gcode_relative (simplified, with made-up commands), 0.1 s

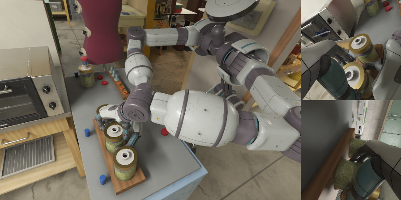R 752 352 76, 86 18 -48, -20 98 0, 79, tips 21 8 153, 33 108 154, 9 107 154. L 757 352 145, 0 1 -100, -72 69 0, 78, tips 22 -7 154, 34 -106 155, 9 -106 154. Camera 783 772 673, -27 -71 -64, -96 27 11

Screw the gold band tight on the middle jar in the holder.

T1 G91 G1 X0.0 Y0.0 Z0.0 A0.0 B0.0 C0.0 S64.0
T2 G91 G1 X0.4 Y0.6 Z-0.2 A-0.1 B0.0 C-8.4 S63.4
